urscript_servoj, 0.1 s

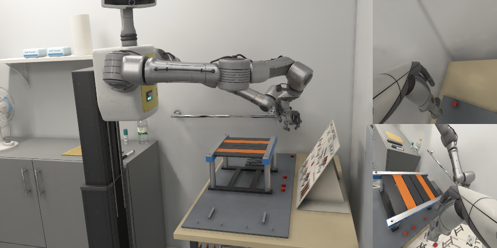R joints 84 20 -71 68 115 -67 -57, 649 117 312, 0 0 -100, -40 92 0, 17, tips 16 28 122, 17 74 124, 7 47 80, -11 43 71. L joints 44 64 -64 75 40 -52 80, 716 574 161, 0 0 -100, -78 -63 0, 19, tips 16 -26 122, 17 -76 123, 7 -47 80, -11 -44 71. Torso joints 882. Base. Camera 578 -1435 687, -21 95 -23, 98 20 -6
servoj([1.4718, 0.3552, -1.2460, 1.1909, 2.0134, -1.1638, -0.9901]) # right
rq_move(214) # right
set_thumb([0.016, 0.028, 0.122]) # right
set_index([0.017, 0.074, 0.124]) # right
set_middle([0.007, 0.047, 0.080]) # right
set_ring([-0.011, 0.043, 0.071]) # right
servoj([0.7612, 1.1232, -1.1154, 1.3133, 0.6941, -0.9073, 1.3879]) # left
rq_move(207) # left
set_thumb([0.016, -0.026, 0.122]) # left
set_index([0.017, -0.076, 0.123]) # left
set_middle([0.007, -0.047, 0.080]) # left
set_ring([-0.011, -0.044, 0.071]) # left
set_torso([0.882])
set_base([0.000, 0.000, 0.0000])

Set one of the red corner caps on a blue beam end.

servoj([1.4709, 0.3545, -1.2426, 1.1912, 2.0106, -1.1659, -0.9884]) # right
rq_move(215) # right
set_index([0.017, 0.075, 0.123]) # right
set_middle([0.007, 0.046, 0.080]) # right
set_index([0.018, -0.076, 0.123]) # left
set_middle([0.007, -0.047, 0.079]) # left
set_torso([0.857])
